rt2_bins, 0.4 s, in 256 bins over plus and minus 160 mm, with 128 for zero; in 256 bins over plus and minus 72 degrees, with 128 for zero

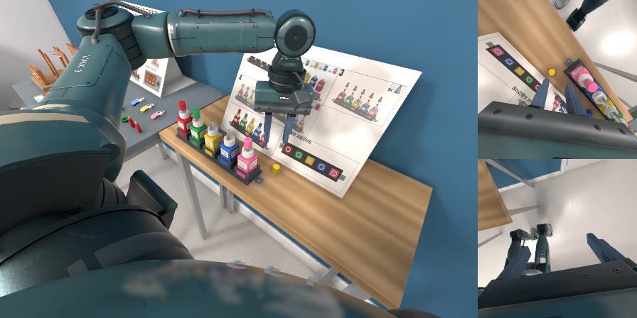R 287 -326 242, 0 0 -100, 0 -100 0, 110. L 425 237 124, -7 -4 -100, -58 81 1, 32. Base. Camera 90 54 432, 52 47 -72, 67 -75 0

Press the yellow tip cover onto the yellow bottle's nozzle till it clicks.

0 128 128 128 128 128 128 0 135 121 85 132 123 112 181 128 128 128
